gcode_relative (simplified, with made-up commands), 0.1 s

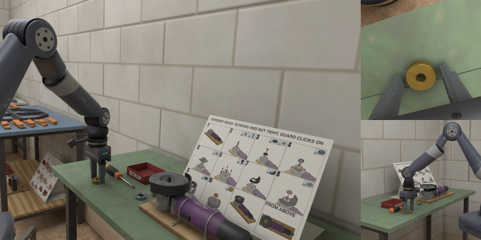R 383 357 19, 1 0 -100, -41 91 0, 52. Camera 348 -617 411, 32 93 -17, 95 -32 6

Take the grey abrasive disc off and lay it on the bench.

G91 G1 X-0.1 Y0.1 Z3.6
